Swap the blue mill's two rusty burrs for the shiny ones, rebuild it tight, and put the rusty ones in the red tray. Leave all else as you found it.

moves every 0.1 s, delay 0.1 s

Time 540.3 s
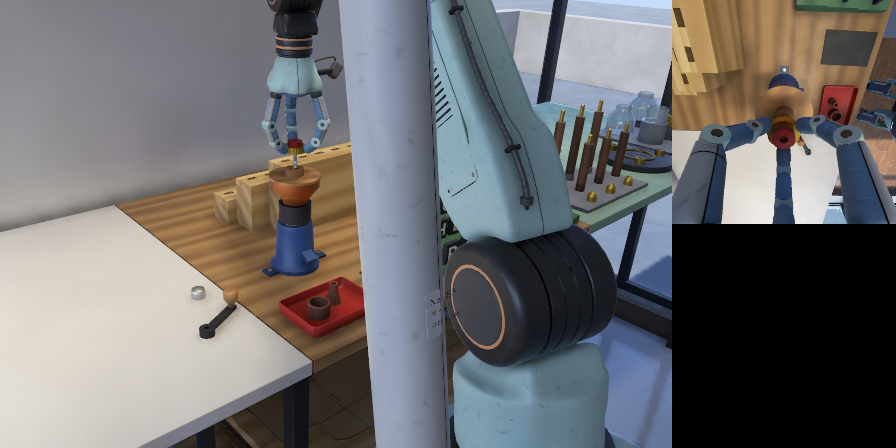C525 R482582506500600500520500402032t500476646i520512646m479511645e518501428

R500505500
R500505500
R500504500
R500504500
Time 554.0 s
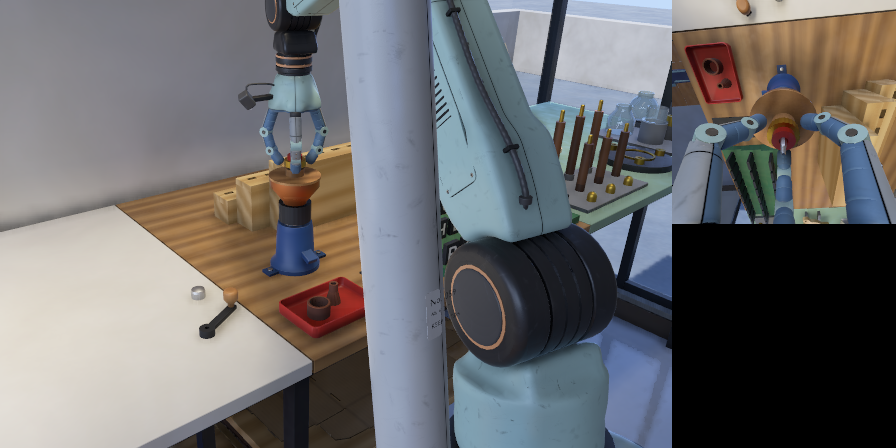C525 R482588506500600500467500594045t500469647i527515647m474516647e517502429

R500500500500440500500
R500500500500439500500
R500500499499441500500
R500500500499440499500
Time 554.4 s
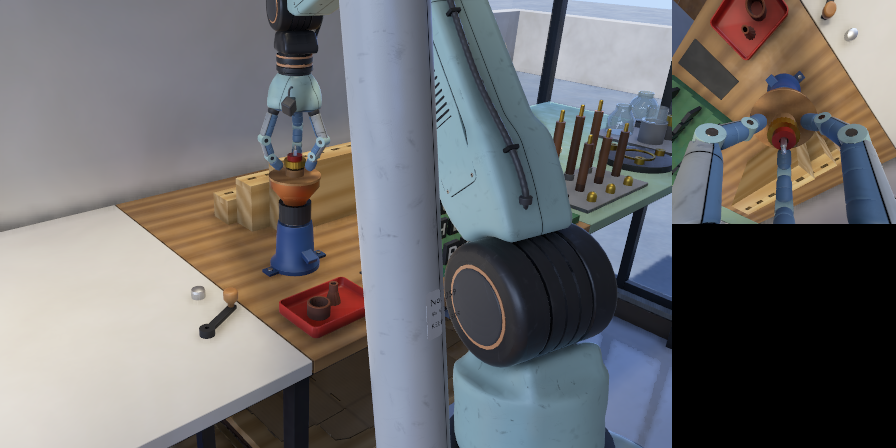C525 R482588506499600500406499533045t500469647i527515647m474516647e517502429

R500500500500440500500
R500500500500441500500
R500500500500440500500
R500500500500440500500
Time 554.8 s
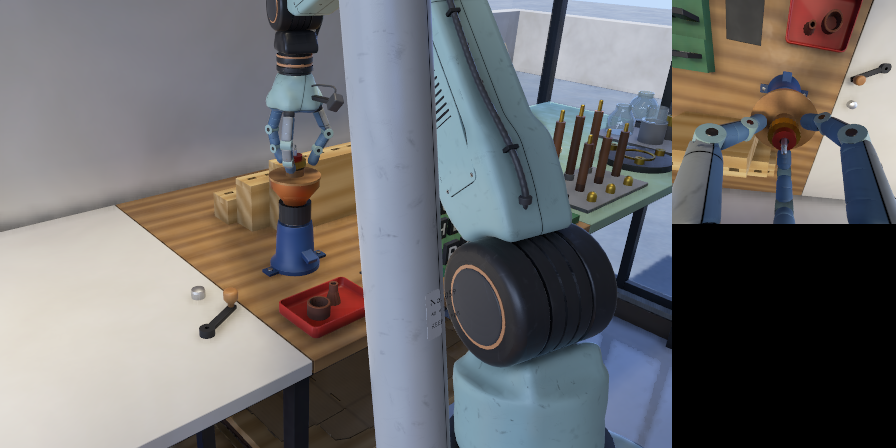C525 R482588506500600500415500447045t500469647i527515647m474516647e517502429

R500500500500439500500
R500500500500440500500
R500500500500440500500
R500500500500444500500
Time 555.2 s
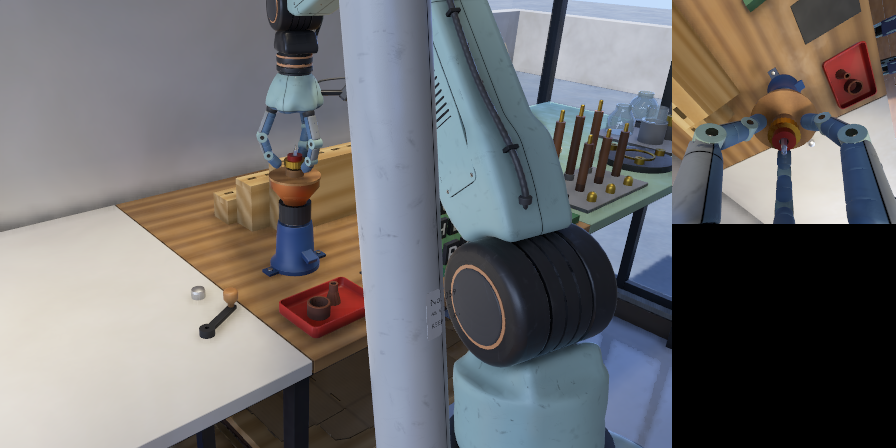C525 R482588506500600500489500401045t500469647i527515647m474516647e517502429

R500500500500465500500
R500500500500487500500
hold
hold
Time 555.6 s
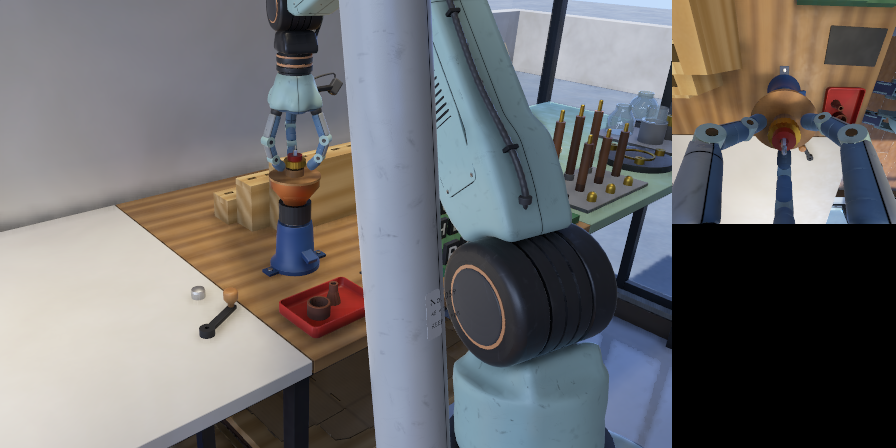C525 R482588506500600500520500402045t500469647i527515647m474516647e517502429

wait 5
R500501500500501500500t500506500i494497500m505497500
R500501500500502500500
R500500500500503500500t500506500i494497500m505497500
R500500500500507500500t500506500i494497499m505497500
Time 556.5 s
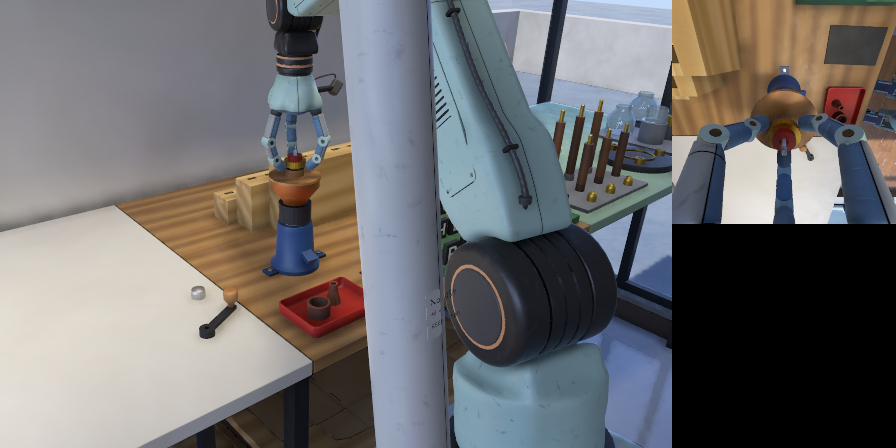C525 R482588506500600500518500402036t500474647i522513647m478513647e517502429

R500500500500524500500t500501500i497499499m501499500
R500500500500544500500t500504498i492496497m506496497
R500500500500555500500t500509496i487493494m511493494
R500500500500559500500t500512495i483491492m514491493
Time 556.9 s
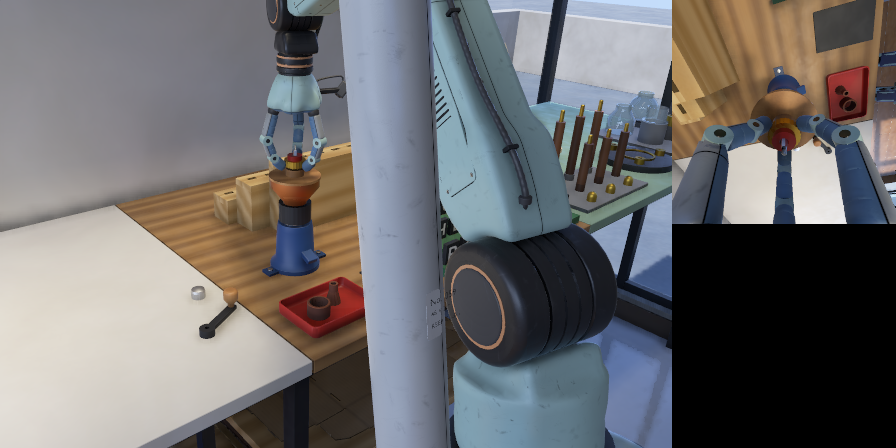C525 R482588506499600500473500404033t500476647i521512647m479513647e517502429

R500500500500560500500i484492492
R500500500500560500500
R500499500500561500500
R500499500500560500500
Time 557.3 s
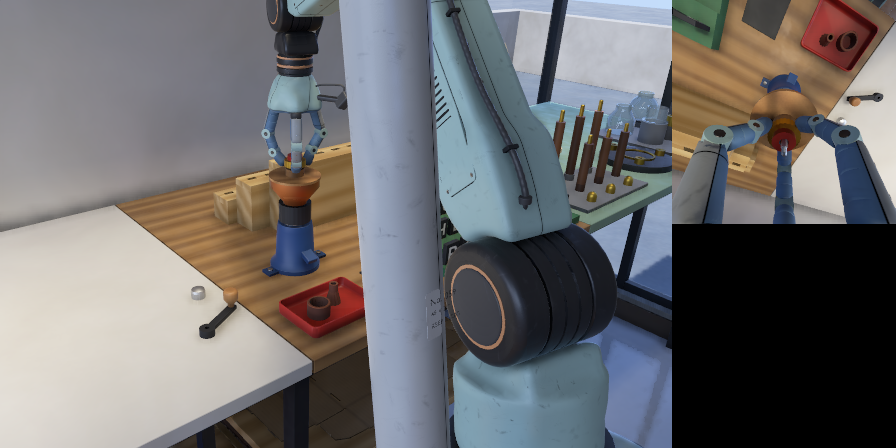C525 R482589506499600500408500460031t500476646i521511647m480512646e517502429

R500500500500561500500
R500500500500561500500
R500499500500560500500
R500499500500560500500
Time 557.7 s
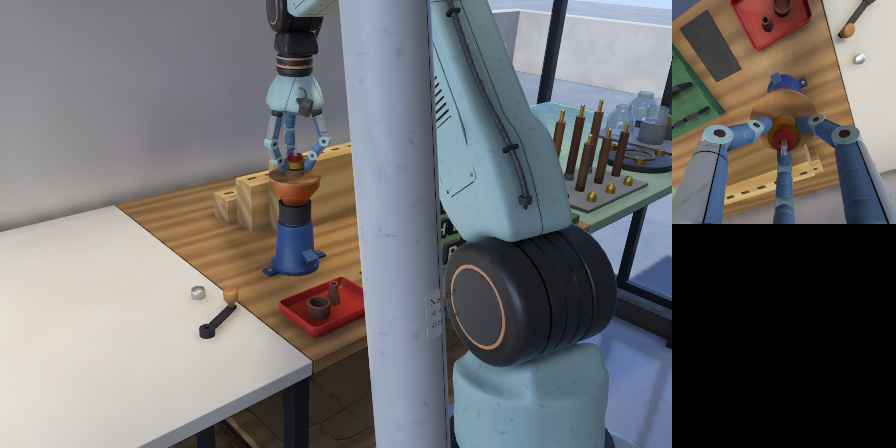C525 R482589506500600500412500547031t500476646i521511647m479512646e517502429

R500500500501561500500
R500500500501561500500
R500499500500561500500
R500499500500561500500
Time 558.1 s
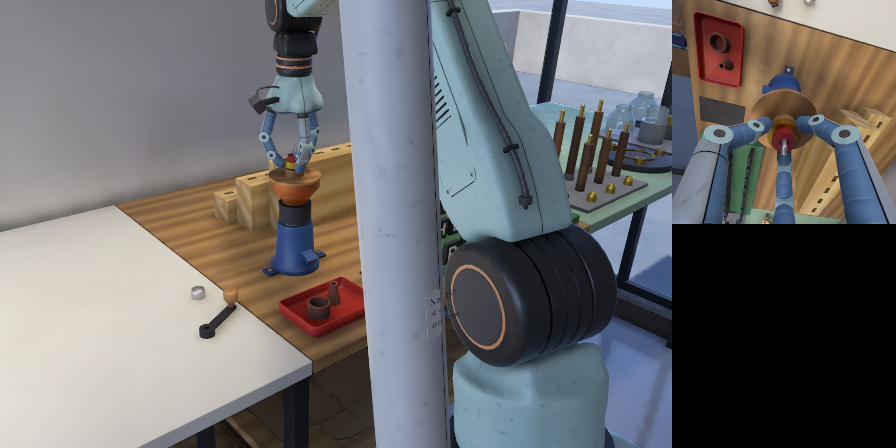C525 R482589506500600500482500598031t500476646i521511647m479512646e517502429

R500500500500560500500
R500500500501560500500
R500499500501561500500
R500499500501561500500
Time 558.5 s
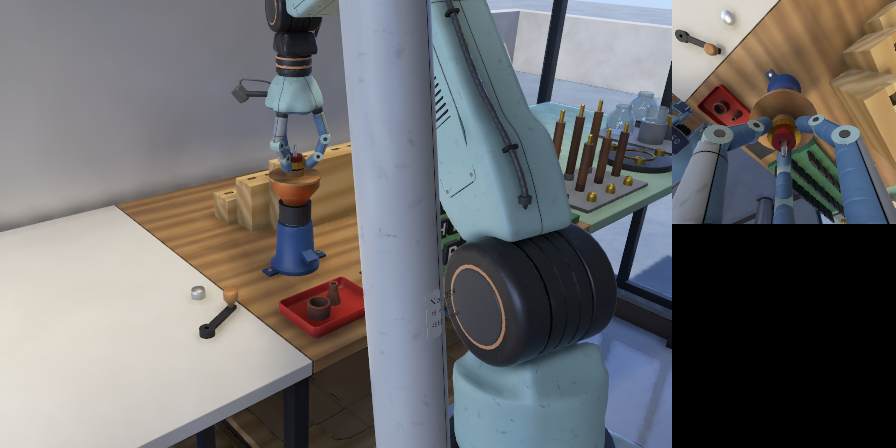C525 R482589506500600500565500576031t500476646i521511647m479512646e517502429

R500500500500561500500
R500500500500559500500
R500499500501560500500
R500499500501560500500
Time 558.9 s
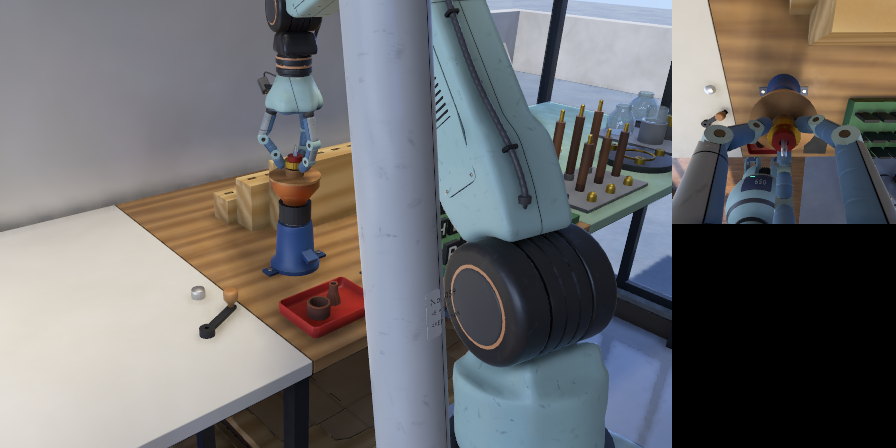C525 R482589506500600500600500495031t500476646i521511647m479512646e517502430

R500500500500560500500
R500500500500557500500
R500499500500536500500
R500499500500513500500
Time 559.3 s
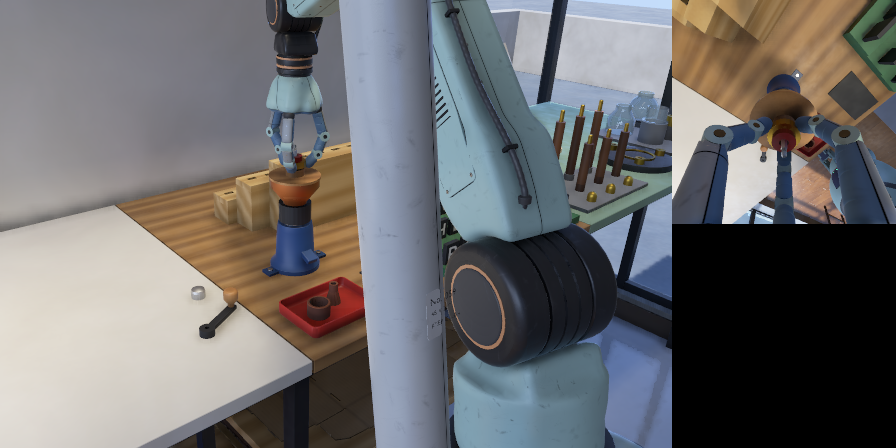C525 R482589506500600500564500423031t500476646i521511647m479512646e517502430

Rt500509497i487494495m511492495
Rt500507497i489496496m509493496
hold
hold
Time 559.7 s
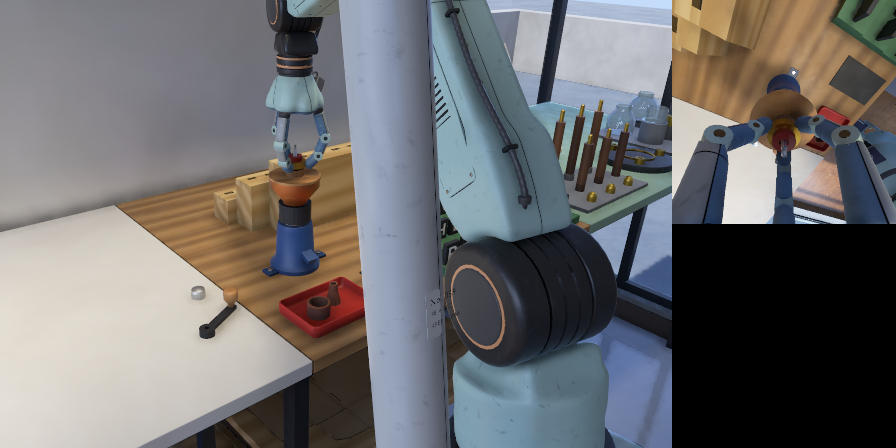C525 R482589506500600499561500420032t500476646i521512647m479512647e517502430

R500500500500499500500t500504499i494497498m505497498
R500500500500494500500t500500501i500499500m501500500
R500500500500475500500t500498500i502501500m498501500
R499500500500454500500t500496500i504502500m497502500
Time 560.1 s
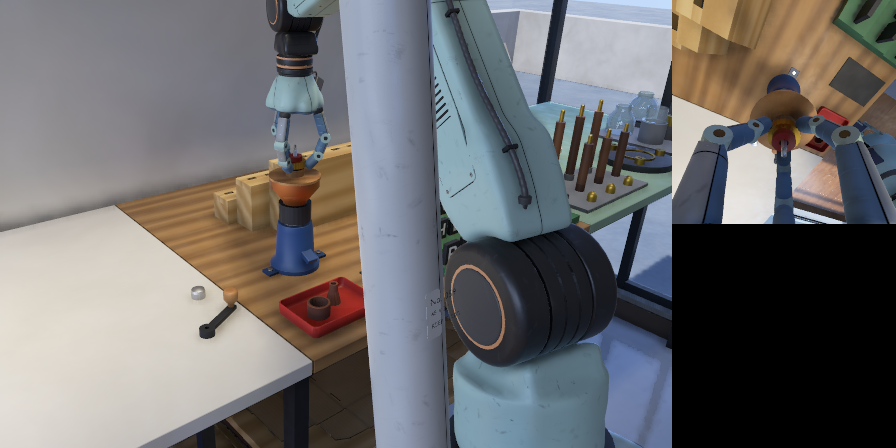C525 R482589506500600499567500426034t500475647i521513647m478512647e517502430

R500500500500444500500t500494499i506503499m496503499
R500500500500441500500
R500500500500440500500t500498500i502501500m498502500
R500500500500441500500
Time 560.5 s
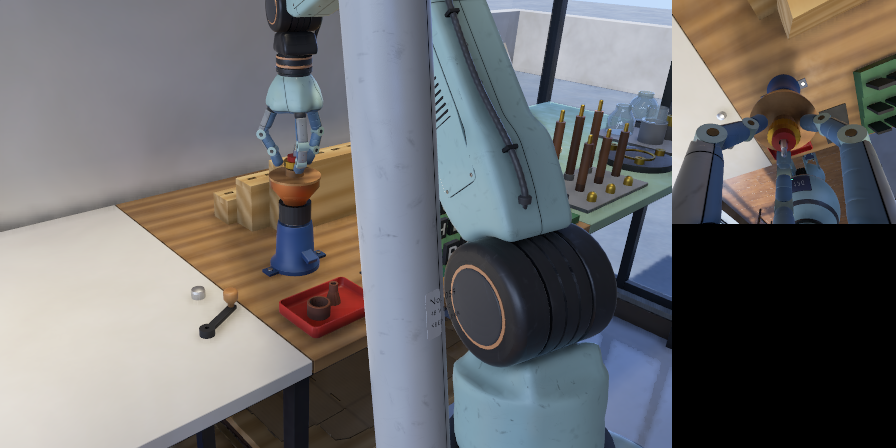C525 R482589506500600500600500500045t500469646i527515647m474515646e517502429

R500500500500440500500
R500500500499440500500
R500500500499439500500
R500500500500440500500
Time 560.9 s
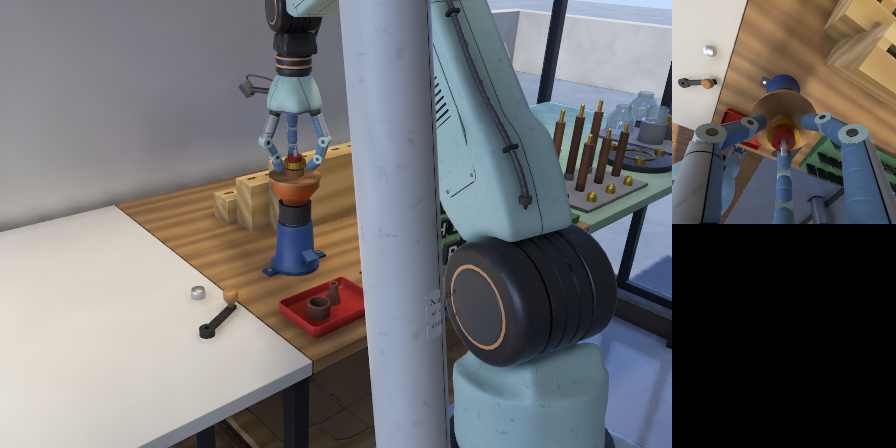C525 R481589506500600500562500578045t500469647i527515647m473516647e517502430

R500500500500440500500
R500500499500439500500
R500500500499440500500
R500500500499439500500
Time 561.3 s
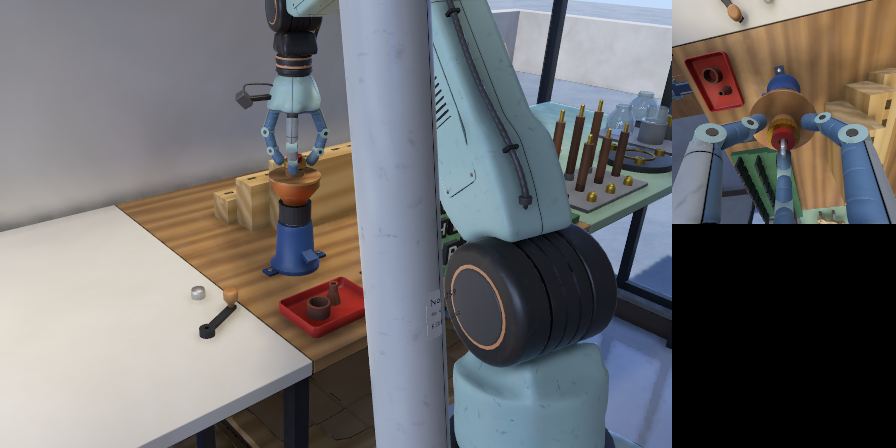C525 R481589506500600500479499598045t500469647i527515647m473516647e517502429

R500500500500439500500
R500500500500439500500
R500500500500440500500
R500500500500439500500
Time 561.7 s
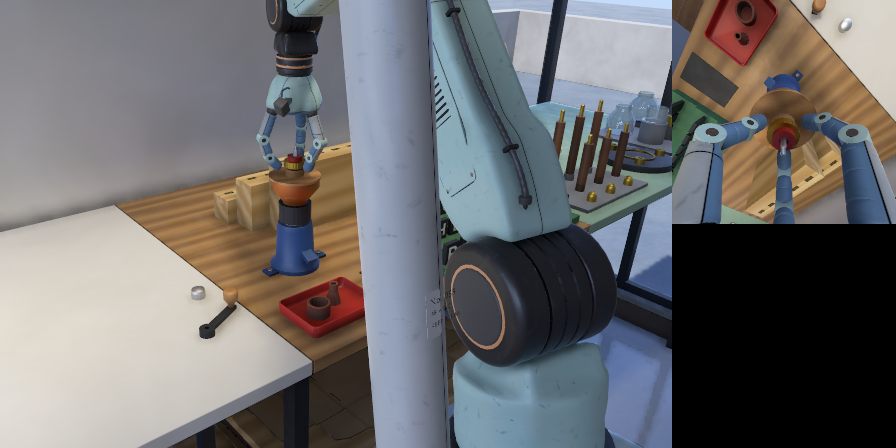C525 R481589506499600500410500544045t500469647i527515647m473516647e517502429

R500500500500439500500
R500500500500439499500
R500500500500440499500
R500500500499440500500
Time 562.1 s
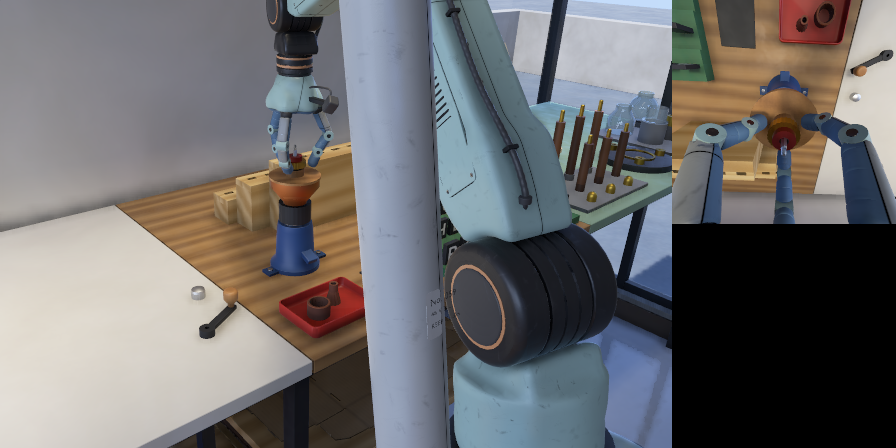C525 R482589506500600500410500457045t500469647i527515647m473516647e517502429

R500500500499439500500
R500500500500439500500
R500500500500441500500
R500500500500443500500
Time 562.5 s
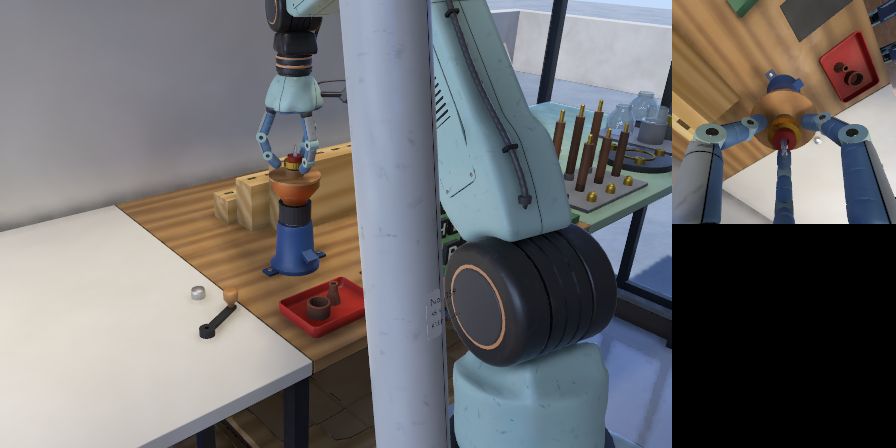C525 R482589506500600500478500403045t500469647i527515647m473516647e517502430

R500500500500465500500
R500500500500487500500
R500500500500498500500
hold
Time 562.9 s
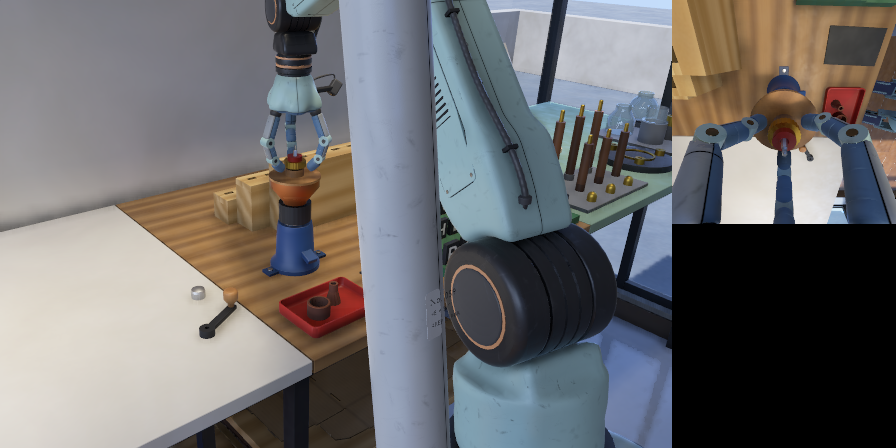C525 R482589506500600500520500402045t500469647i527515647m473516647e517502430

hold
R500500500500501500500t500505500i495497500m504497500
R500500500500502501500
R500500500500503501500t500505500i495497500m504497500
R501500500500507500500t500505500i495497500m504498500
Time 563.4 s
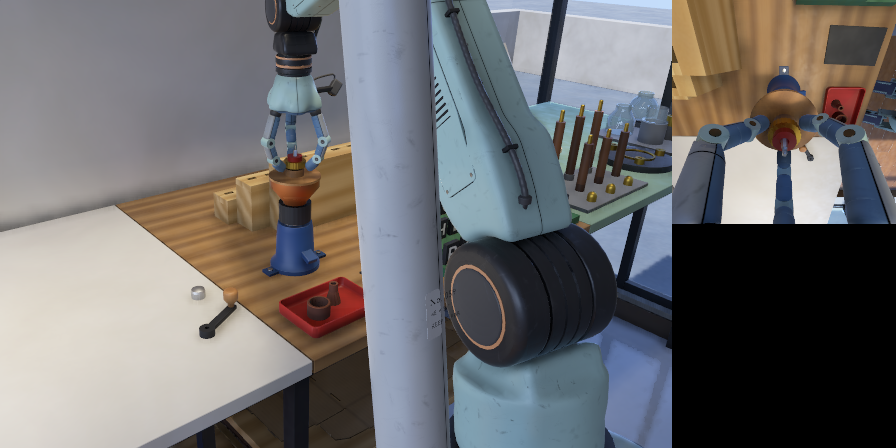C525 R482589506499600500518500402037t500474647i523513647m477513647e517502429

R500500500500524500500t500505500i499499499m504498500
R500500500500544500500t500502499i497498498m502499499
R500500500500555500500t500505497i491496496m506495497
R500500500500559500500t500509496i485493494m511492495
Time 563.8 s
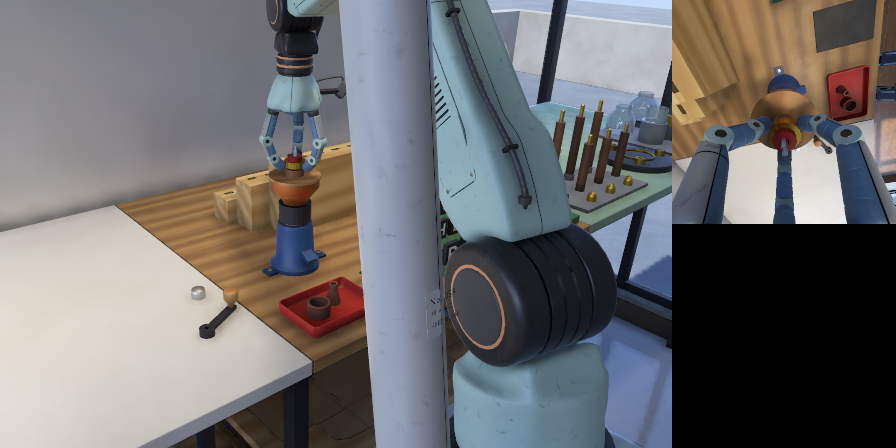C525 R482589506499600500473500404034t500476647i522512647m479513647e517502429

R500500500500559500500t500512496i483492493m513491494
R500500500500559500500t500511496
R500500500500560500500
R499500500500561500500
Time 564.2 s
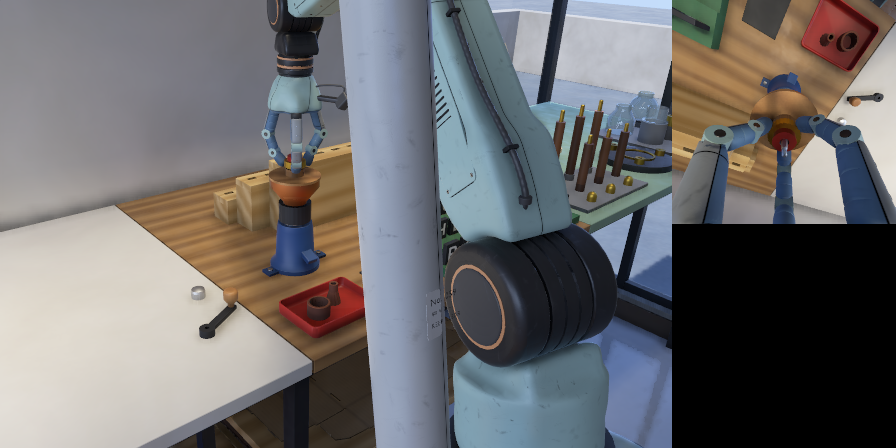C525 R482589506499600500408499460032t500477647i521512647m479512646e517502429

R499500500500561500500
R500500500500560500500
R500500500500560500500
R500500500500560500500
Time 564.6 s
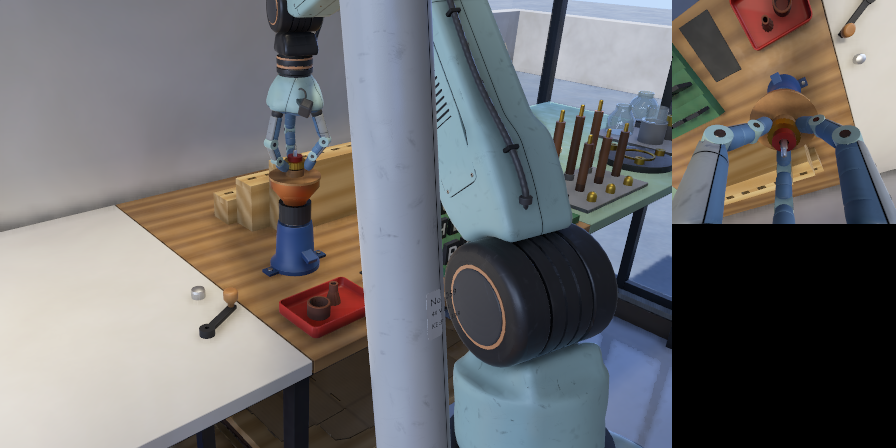C525 R482589506500600500412500547031t500476647i521512647m479512646e517502429

R500500500501560500500
R500500500501561500500
R500500500500561500500
R500500501500561500500
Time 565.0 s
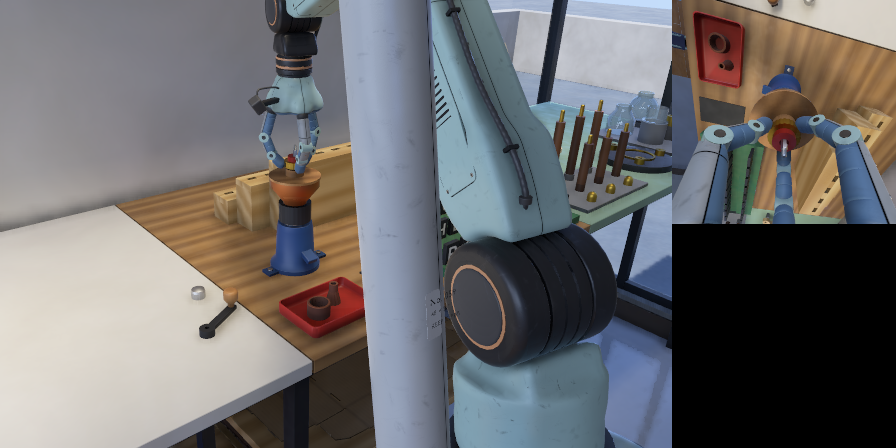C525 R482589505500600501482499598031t500476647i521512647m479512646e517502429

R500500501500560500500
R500500500501560500500
R500500500501560500500
R500500500501560500500
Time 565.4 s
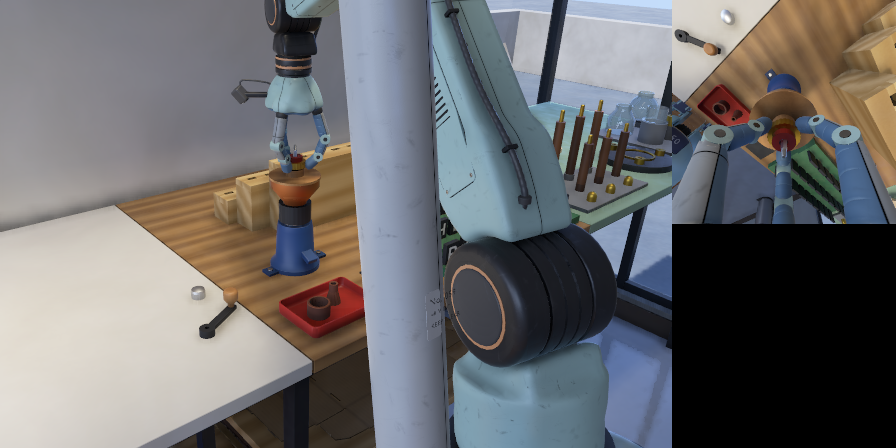C525 R482589506501600500566500575031t500476647i520512647m479512646e517502429

R500500500500560500500
R500500500500560500500
R500500500501560500500
R500500500501560500500
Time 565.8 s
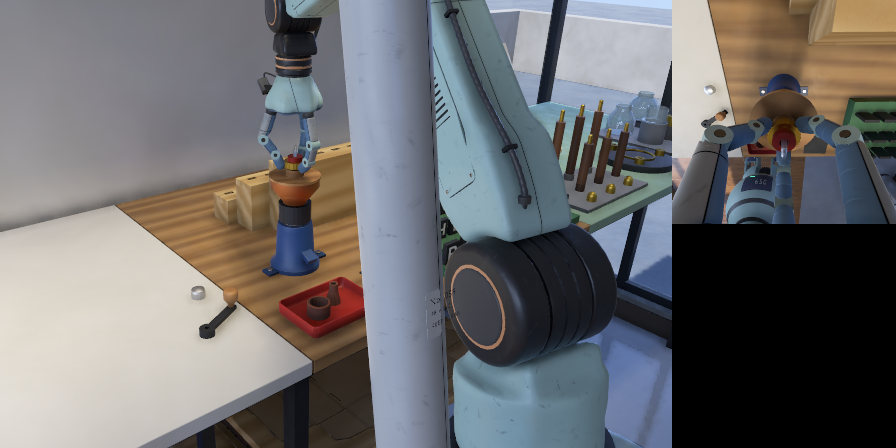C525 R482589506500600499600500496031t500476647i521512647m479512646e517502430

R500500500500560500500
R500500500500556500500
R500500500500535500500
hold
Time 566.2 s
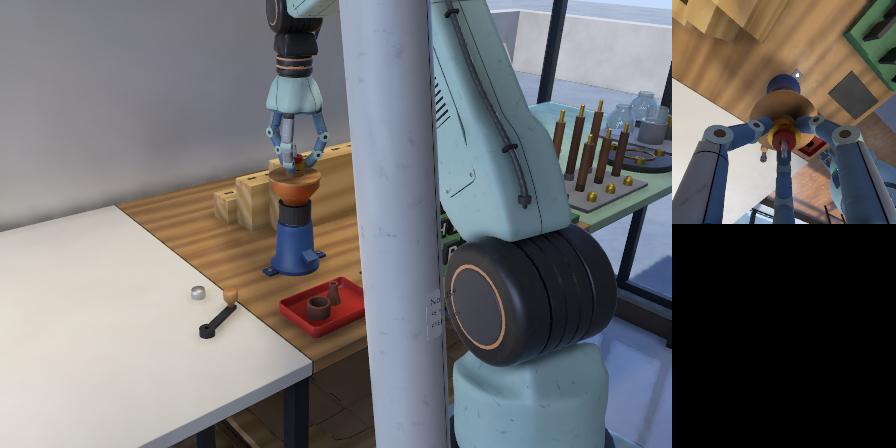C525 R482589506500600499564500423031t500476647i521512647m479512646e517502430

R500500500500502500500i486492494m513492494
hold
hold
R500500500500499500500t500506498i493496497m507496497
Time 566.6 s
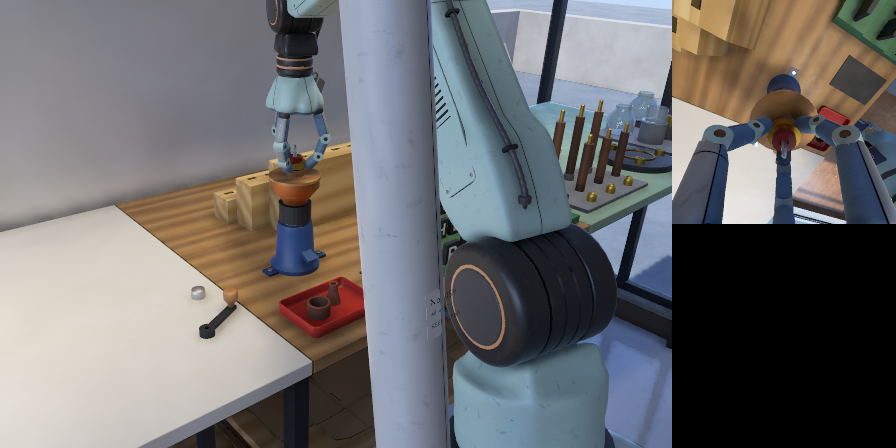C525 R482589506500600499560500420031t500476647i521512647m479512646e517502430

R500500500500494500500t500501500i499500500m500500501
R500500500500474500500t500498500i502501500m498501500
R500500500500454500500t500496500i504502500m497502500
R500500500500444500500t500494499i506502499m496503499
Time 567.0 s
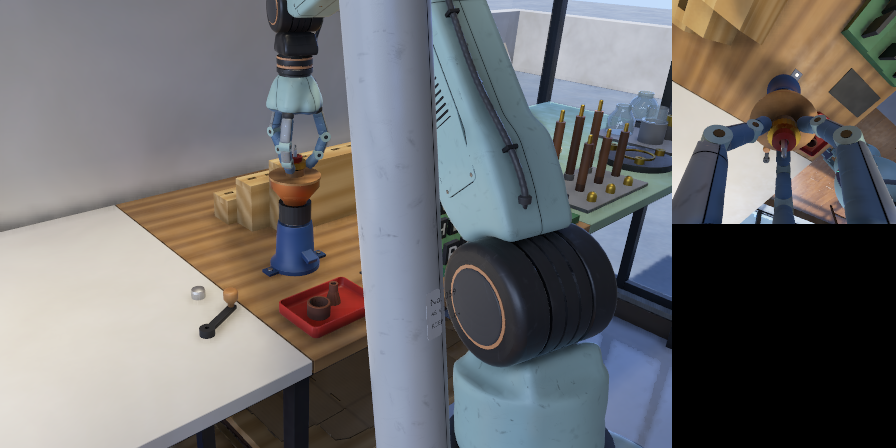C525 R482589506500600500585500448037t500474647i523514647m476513647e517502430

R500500500500441500500m496503500
R500500500500440500500t500497500i502501500m498502500
R500500500500441500500
R500500500500440500500
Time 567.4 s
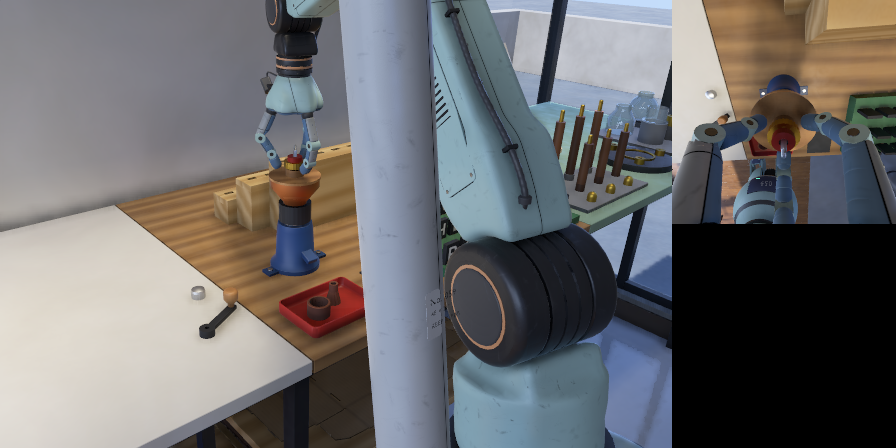C525 R482589506500600500594500533045t500469646i527515647m473515647e517502430

R500500500499440499500
R500500500499441499500t500501500
R500500500500440500500
R500500500500439501500
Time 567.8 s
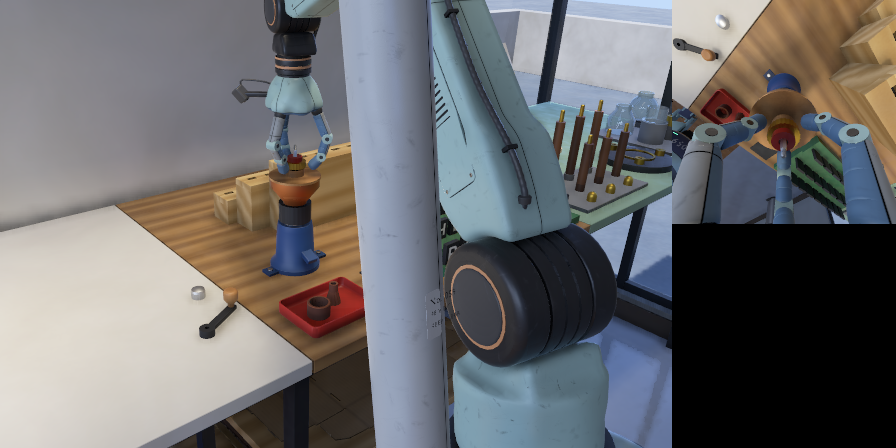C525 R482589506501600500533499594045t500470647i527515647m473515647e517502429

R500500499499440500500
R500500500499440500500
R500500500500440500500
R500500500500441500500
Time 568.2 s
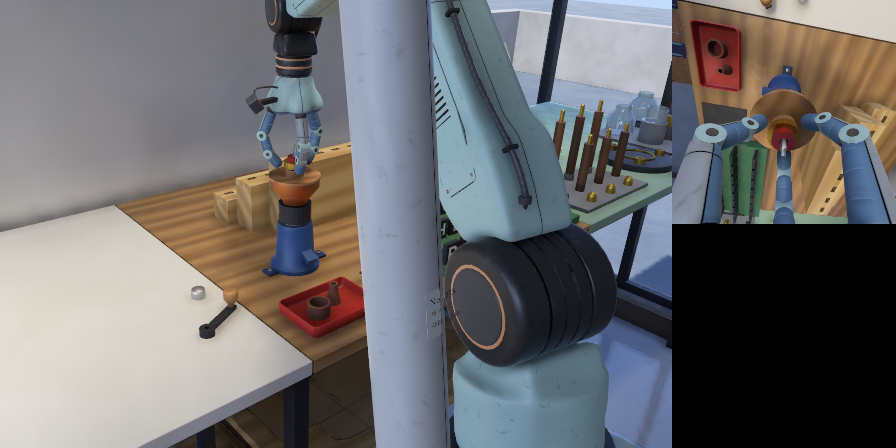C525 R482589506500600501447499585045t500470647i527515647m473515647e517502429

R500500500500440500500
R500500500499440500500
R500500500500440499500
R500500500500439500500
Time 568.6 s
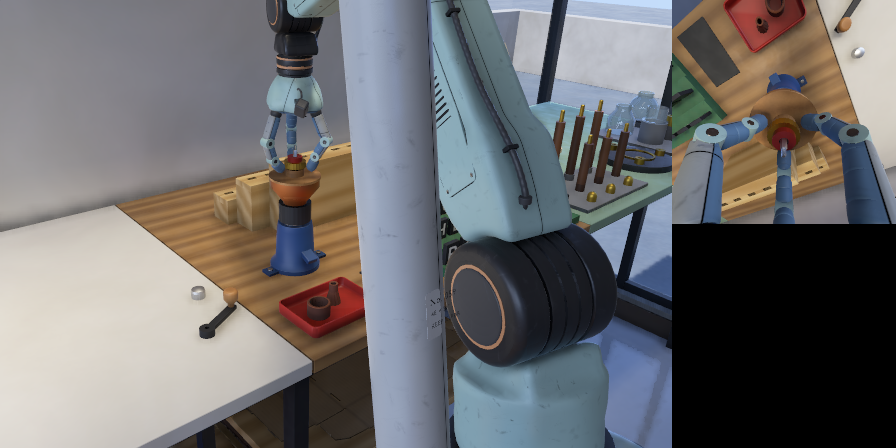C525 R482589506500600500401500512045t500470647i527515647m473515647e517502429

R500500500500439500500
R500500500500441500500
R500500500500440500500
R500500500500439500500
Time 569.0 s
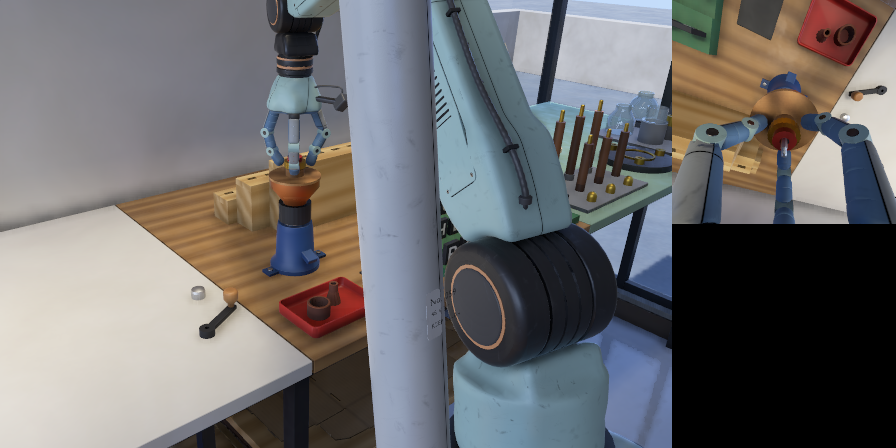C525 R482589506499600500430500429045t500470647i527515647m473515647e517502429

R500500500500441499500
R500500500500440499500
R500500500499444500500
R500500500499464500500
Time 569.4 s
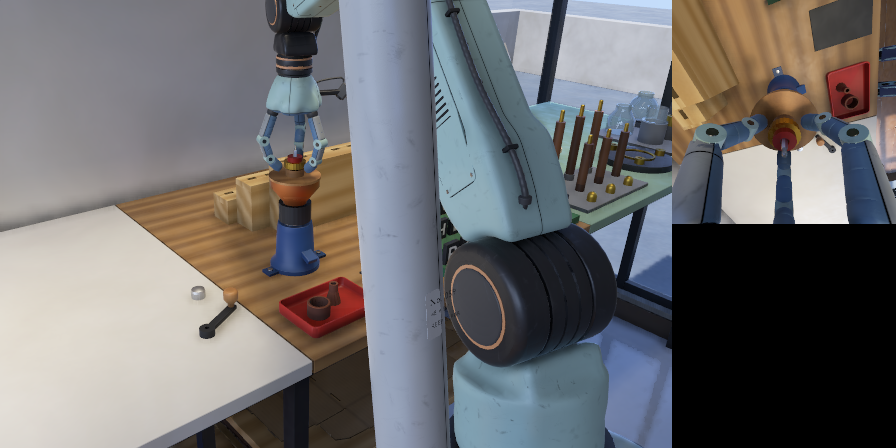C525 R482589506500600500509500400045t500470647i527515647m473515647e517502430

R500500500500487500500
hold
R500500500
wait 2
R500500500500501500500t500505500i496498500m504497500
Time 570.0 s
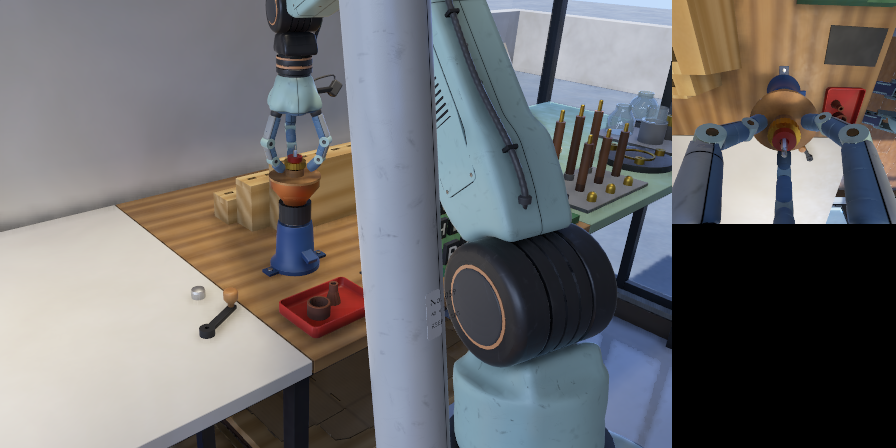C525 R482589506500600500520500402045t500470647i527515647m473515647e517502430

R500500500500502500500
R500500500500503500500t500505500i495498500m504497500
R500500500500507500500t500505500i495497500m505498500
R500500500500524500500t500501500i496497500m505498500
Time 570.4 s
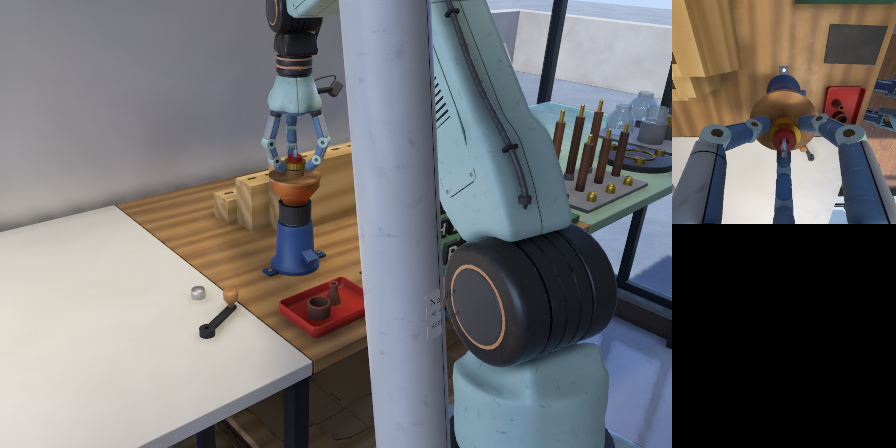C525 R482589506500600500516500401035t500475647i523513647m477513647e517502430

R500500500500543500500t500503499i496498499m504498499
R500501500501554500500t500510496i487494494m511493494
R500501500501558500500t500517493i479490489m518488490
R500500500500558500500t500518492i477488487m520487488
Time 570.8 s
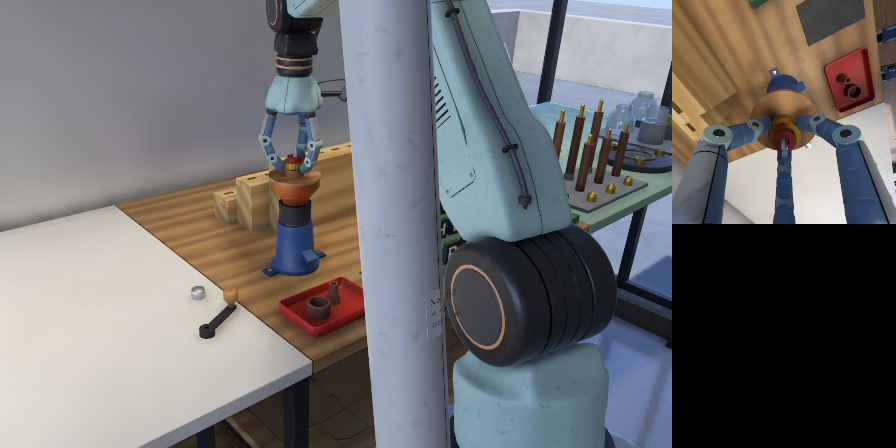C525 R482589506500600500454500411032t500476647i522512647m480512646e517502429

R500500500500560500500
R500500500500560500500i479488489
R500499500500560500500
R500500500500559500500
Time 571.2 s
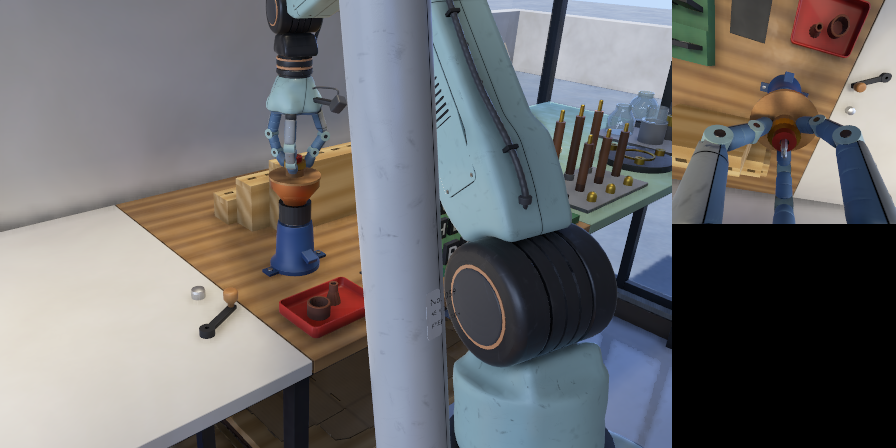C525 R482589506500600500402500480031t500477646i521512646m480512646e517502429

R500500500501559500500
R500499500501559500500
R499500500500557500500
R499500500500550500500i478490488m519486489
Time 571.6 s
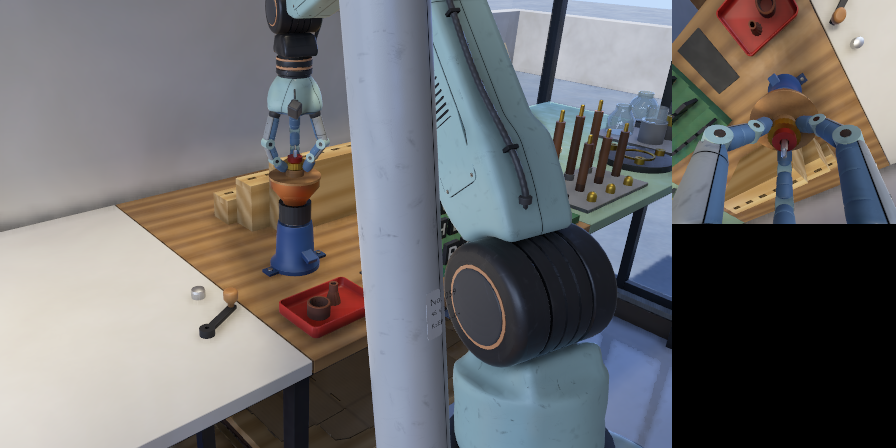C525 R482589506500600500422500562031t500477646i521511646m480512646e517502430

R500499500500540500500
R500499500501533500500
R500500500501530500500
R500499500500530501500
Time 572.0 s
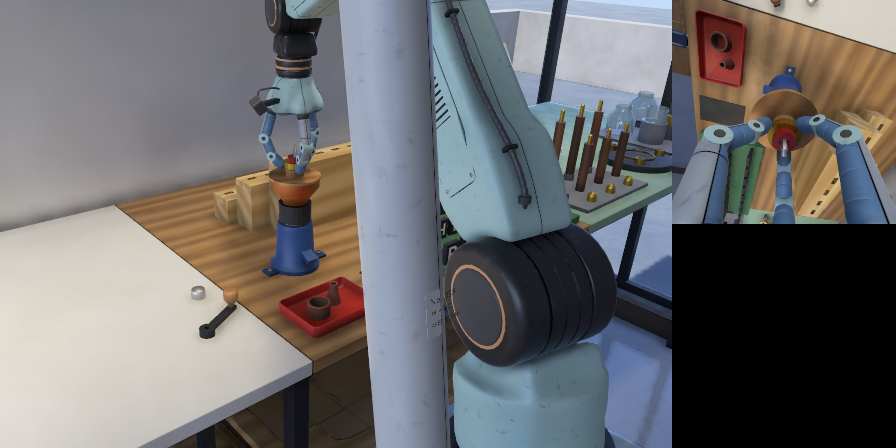C525 R482589506501600500469500595031t500477646i521512646m480512646e517502429

R500499500500527501500
R499499500500521500500
R499499500500514499500
R500500500500497500500
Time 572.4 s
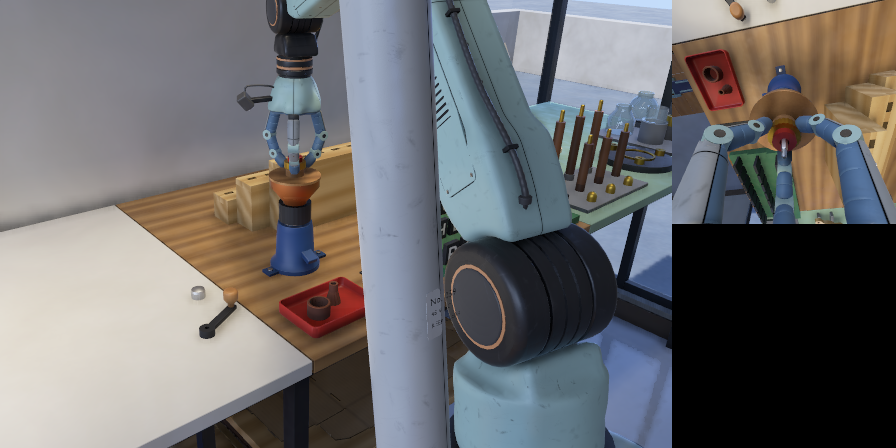C525 R482589506500600500504500600031t500477646i521511646m480513646e517502430

hold
hold
hold
hold
R500500500500505500500
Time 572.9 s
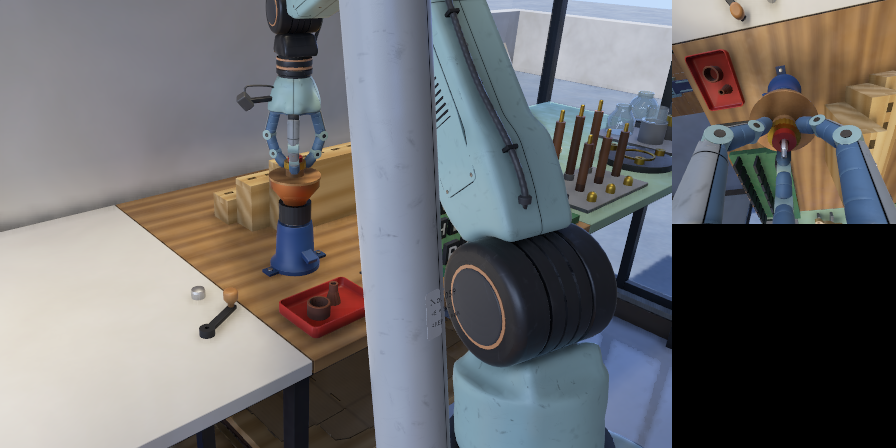C525 R482589506500600500498500600031t500477646i521512646m480512646e517502430

R500500500500509500500
R500500499501511500500
R499499499501512500500i477491489m518485489
R499499499500512500500
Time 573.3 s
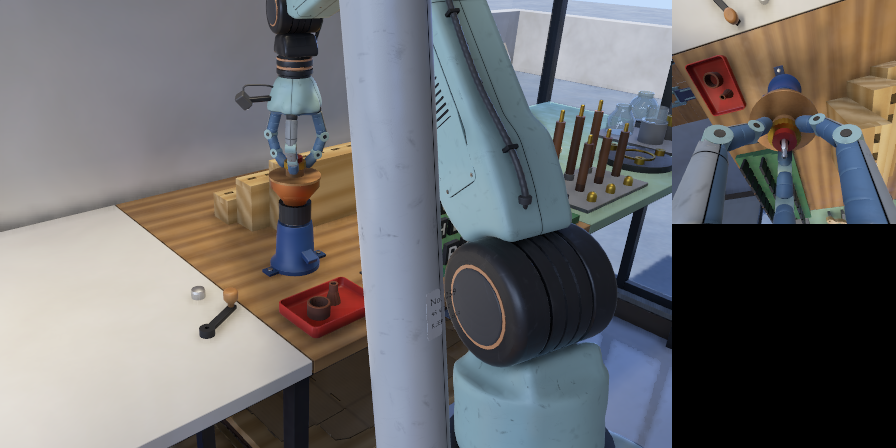C525 R482589505500600500511500599031t500477646i522511646m481513646e517502429

R499500500500511500500i476492489m517483489
R499500500500507500500
hold
hold
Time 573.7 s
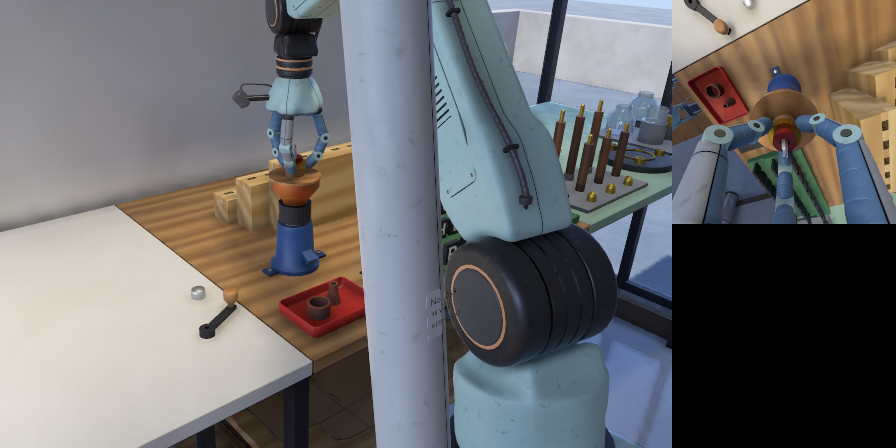C525 R482589505500600500522500597031t500477646i522511646m481513646e517502429

Rm516482489
hold
hold
R499499499500500500500t500509496i487496495m509491495
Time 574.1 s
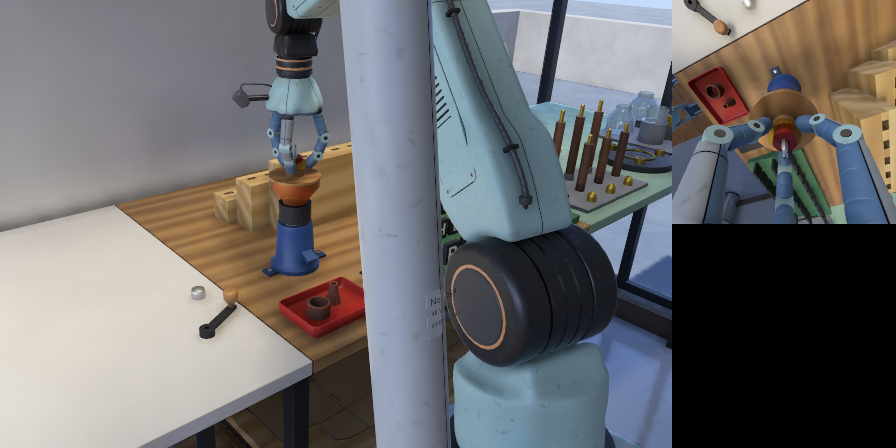C525 R482589505500600500522500597031t500477646i522511646m480513646e517502429

R499499499500499500500t500501500i500499500m501500500
R499500500500498500500t500498500i502501500m498501500
R500498500t500496500i503502500m497501500
R500491500500501500500t500489500i508505500m491504500
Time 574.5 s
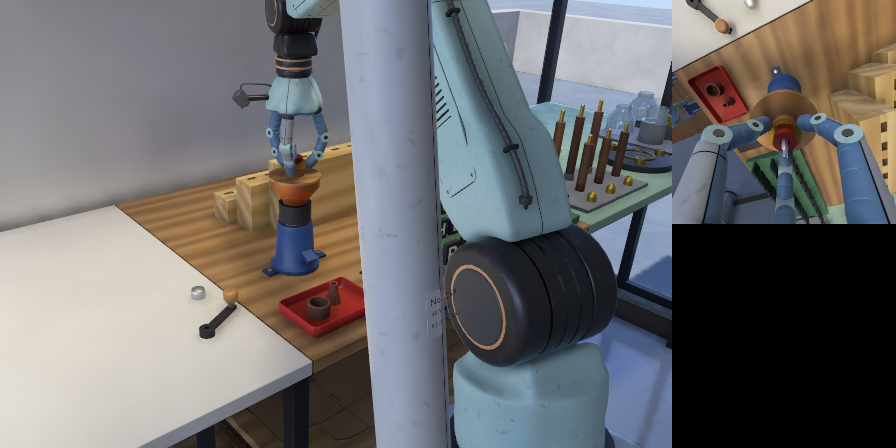C525 R482589505500600500520500598037t500474646i524512646m478515647e517502429

R500482500500503500500t500485500i512508500m486506500
R500474500500503500500t500489500i509506500m489505500
R500471498m494502500
R496483492
